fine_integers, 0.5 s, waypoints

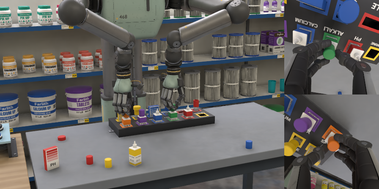R 263 -104 104, 1 1 -100, 67 -74 0, 17, tips 0 -14 143, 23 13 145, 0 20 147, -23 12 145. L 265 122 99, 1 -1 -100, -22 97 -1, 18, tips 0 14 143, 23 -9 143, 0 -22 147, -23 -10 143. Base. Camera 1869 -569 608, -92 31 -25, 33 94 -3
26329,-10439,10355,-29246,-11272,-157,1670,0,-1416,14327,2303,1340,14495,0,2024,14676,-2303,1230,14497,26453,12187,9853,-3542,31152,-91,1809,0,1405,14289,2303,-926,14341,0,-2174,14718,-2303,-1013,14346,0,0,0

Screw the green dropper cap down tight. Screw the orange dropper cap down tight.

26501,-10425,10301,-30607,6858,-145,32,0,206,13474,2303,740,14295,0,237,13959,-2303,585,14214,26679,12198,9806,14352,27884,10,309,0,-72,13723,2303,-411,14253,0,-295,14159,-2303,-466,14269,1,0,1
